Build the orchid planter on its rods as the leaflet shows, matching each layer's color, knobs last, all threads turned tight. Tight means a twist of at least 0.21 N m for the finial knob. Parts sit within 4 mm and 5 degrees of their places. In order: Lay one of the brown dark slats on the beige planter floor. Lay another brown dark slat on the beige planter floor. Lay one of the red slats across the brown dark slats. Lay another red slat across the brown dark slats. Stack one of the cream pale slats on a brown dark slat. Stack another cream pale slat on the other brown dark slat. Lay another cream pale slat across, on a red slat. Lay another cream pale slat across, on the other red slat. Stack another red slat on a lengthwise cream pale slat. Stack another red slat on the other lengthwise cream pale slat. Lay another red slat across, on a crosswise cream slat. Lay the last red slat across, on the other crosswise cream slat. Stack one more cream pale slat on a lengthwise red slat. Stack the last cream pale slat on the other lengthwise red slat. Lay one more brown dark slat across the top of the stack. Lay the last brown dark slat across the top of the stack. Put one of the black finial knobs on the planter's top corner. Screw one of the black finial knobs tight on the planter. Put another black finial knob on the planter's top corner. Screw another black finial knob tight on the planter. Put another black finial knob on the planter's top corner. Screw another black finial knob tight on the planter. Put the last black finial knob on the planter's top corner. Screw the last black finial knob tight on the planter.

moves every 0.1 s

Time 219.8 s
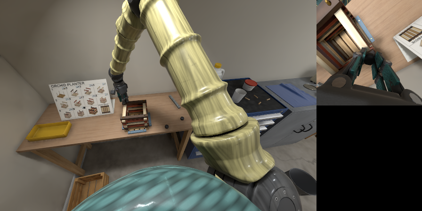C546 R437646411499600499435500576026e496500354 E473546

R501501500500551499500
R501501500500550500500
R501501500500535500500
R501501500500514500500
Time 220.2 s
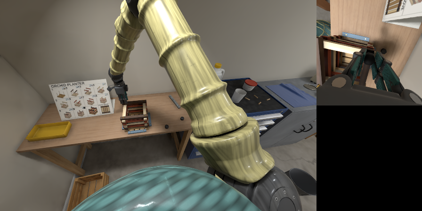C546 R437647411499600500497500600026e495500354 E473546

hold
hold
R501500500500499500513e505501503
Re508501505
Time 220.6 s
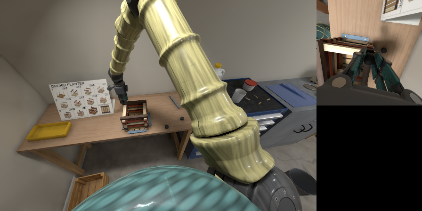C546 R437646411500600500499500600028e496500354 E473546

hold
R499499499
hold
hold
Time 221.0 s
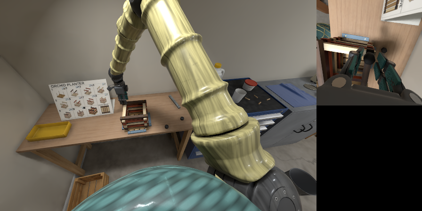C546 R437646410499600500499500600039e496500355 E473546

hold
hold
hold
hold
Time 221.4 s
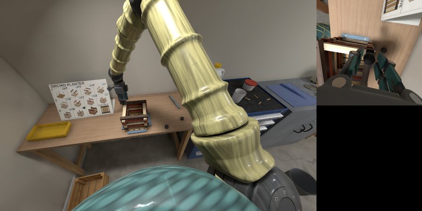C546 R437646410499600500499500600039e496500355 E473546

hold
hold
R500500500500477499500
R500500499500453499500
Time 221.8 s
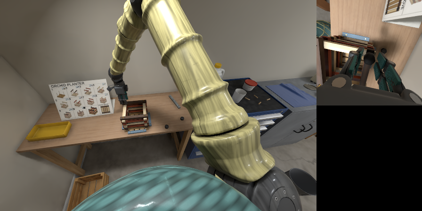C546 R437646410500600500485500599039e499501356 E473546

R500500500500444500500
R500500500499443500500
R500500499499443500500e530516522
R499500499500444501500
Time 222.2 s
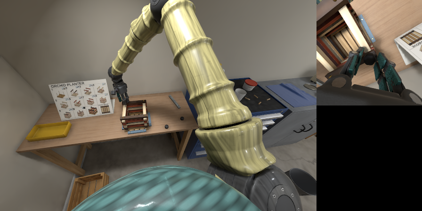C546 R437646410500600500416501554039e512507365 E473546

R499500499500444501500
R500500499500444500500e524518517
R500500500500443500500
R499501499499444500500
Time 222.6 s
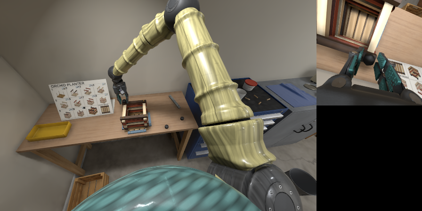C546 R437646410500600500404500471039e523514373 E473546

R499500499499444500500e519519513
R499500499500444500500
R499500499500445500500
R499500499500446500500
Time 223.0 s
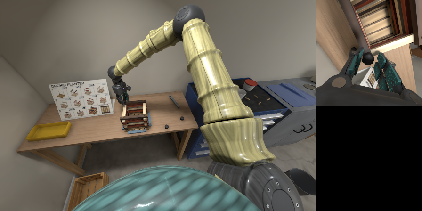C546 R437646410500600500457500410039e531523379 E473546

R500500500500446500500
R500500500500445500500e512516508
R499501499499446500500
R499500499499446500500
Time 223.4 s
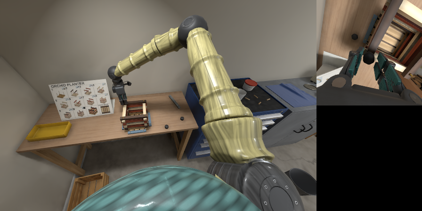C546 R437646411500600500536500407039e537530382 E473546

R500501499500447500500
R499500500500448500500
R500500499500448500500e507512504
R499499499500449500500
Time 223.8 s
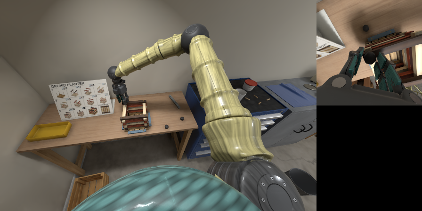C546 R437647411500600500592500461039e541537384 E473546

R499500499500449500500
R499500500500449500500
R500500500500449500500
R500500499500448500500
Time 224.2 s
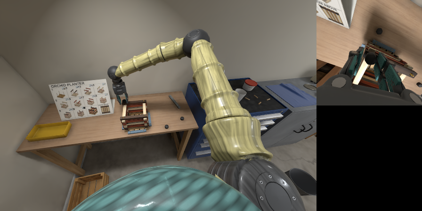C546 R437647411500600500593500536039e544542386 E473546

R499499499500451500500
R500500500500468500500
hold
hold
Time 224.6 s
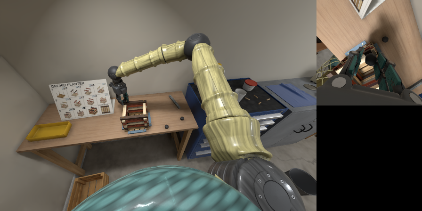C546 R437647411500600500566500575039e546545387 E473546

R500499499500500500500
hold
hold
hold
R499500500
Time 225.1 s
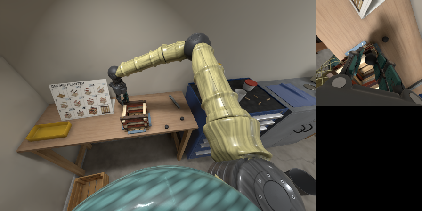C546 R437646410500600500566500575039e546545387 E473546

hold
hold
hold
R501500502500500500460
R502500504500504500500
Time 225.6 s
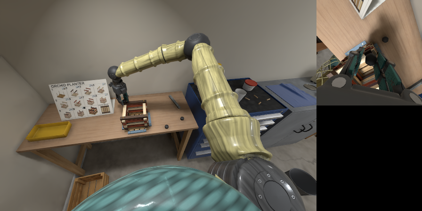C546 R437646411500600500566500575034e546545387 E473546

R501500502500522500500
R500501501500541500500e495489497
R500501500500550500500
R499502500500551500500
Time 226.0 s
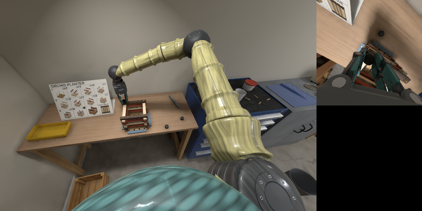C546 R437646412500600500594500534027e544541386 E473546

R499502500500552500500
R500502500500552500500
R500502500500552500500
R500502500500551500500
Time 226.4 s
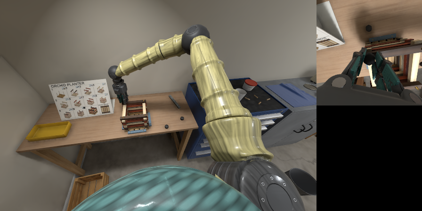C546 R437646411500600500591500458027e541536384 E473546

R500502500500552500500
R500502499500553500500
R500502499500554499500e487482493
R500502499500554499500
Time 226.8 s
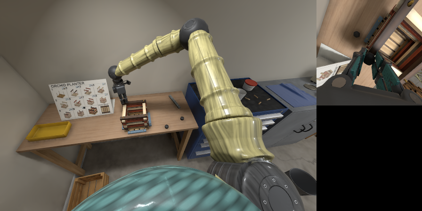C546 R437646411500600500534500406027e537530382 E473546

R500502499500554500500
R500502499500554500500
R500502499500554499500
R500502499500555499500e482482490
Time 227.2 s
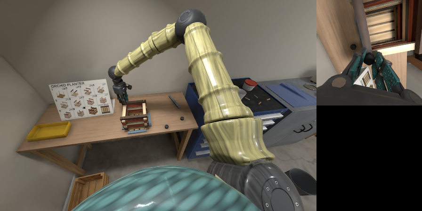C546 R437647411500600500455500411027e532524379 E473546

R500502499500557500500
R500502499500556500500
R500502499500557499500e476481485
R500502499500557499500
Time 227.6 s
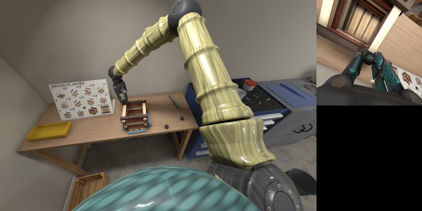C546 R436647411500600500403500475027e524515374 E473546

R500502499500556500500
R500502499500557500500e472481482
R500502499500557499500
R500502499500557499500
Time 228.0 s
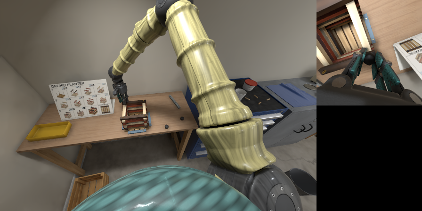C546 R436647411499600499412499548026e513507366 E473546

R500502499500556499500
R501502499500557499500e466486476
R501502499500555499500
R500501499500535499500
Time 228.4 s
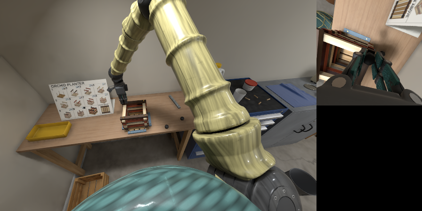C546 R436647411499600500487500599026e500502358 E473546

R500501499500513499500
R501501499500502499500
hold
R500500500500500500500
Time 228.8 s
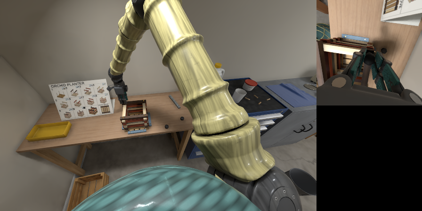C546 R436647410499600500499500600026e498501356 E473546

hold
hold
hold
R500500500500500500500
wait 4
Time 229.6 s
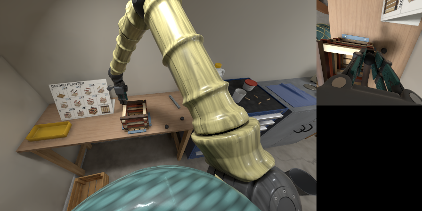C546 R436647410499600500499500600026e498501356 E473546

R500501499500476499513
R500501499500452499500
R501502499500443500500
R501501500499443500500e529514521
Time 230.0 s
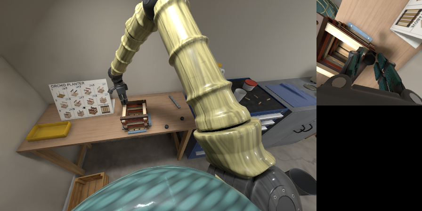C546 R436647410500600500446500584040e507504362 E473546

R500500499499443500500
R498499499500443500500
R500500500500443500500
R501500501500444500500e524518516
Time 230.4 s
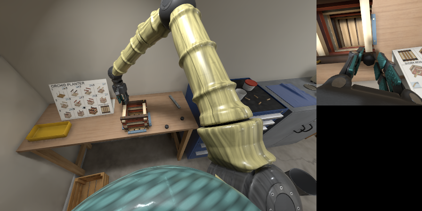C546 R437647411500600500401500513040e519512371 E473546

R500501500499444500500
R499500499499443500500
R499500499500444500500e520518513
R500500500500444501500
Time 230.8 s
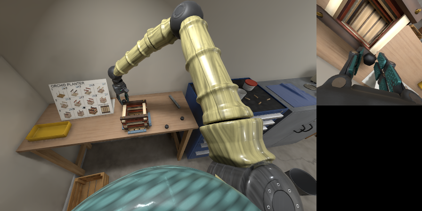C546 R437647411501600500424500435040e528520377 E473546

R500500500499444500500e516517510
R500500500500445500500
R499500500500446500500
R500500500500446500500
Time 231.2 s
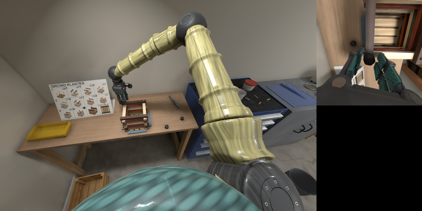C546 R437647411500600500486500401040e535528381 E473546

R500500500500446500500
R500500500499446500500e509514505
R499500499499447500500
R499500500500448500500
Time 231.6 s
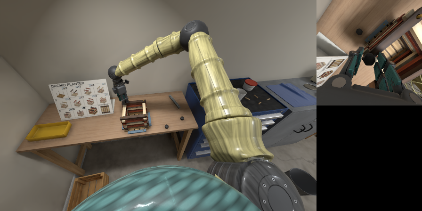C546 R437647411500600500570500428040e539534383 E473546

R500500500500448500500
R500499500500448500500
R500500500500449500500
R499500500500449500500
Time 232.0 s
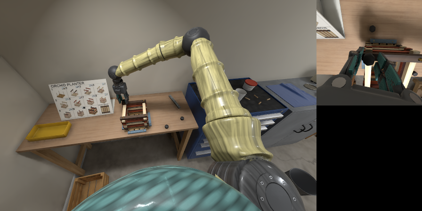C546 R437647411500600500600500498040e543540385 E473546

R499500499500448500500
R500500500500448500500
R500500500500451500460
R500500500500468500500
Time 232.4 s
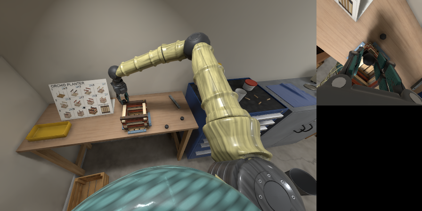C546 R437647412500600500573500568038e545545387 E473546

R500500500500488500500
hold
R500499500500503500500
R500500500500520500500e498492498
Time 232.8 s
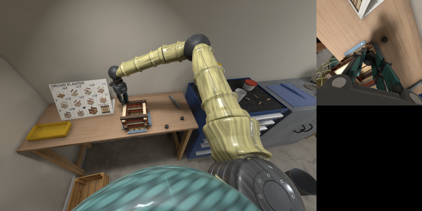C546 R437647412500600500566500575026e546546387 E473546

R500500500500540500500
R500501500500550500500
R500501499500552500500
R500501499500552500500
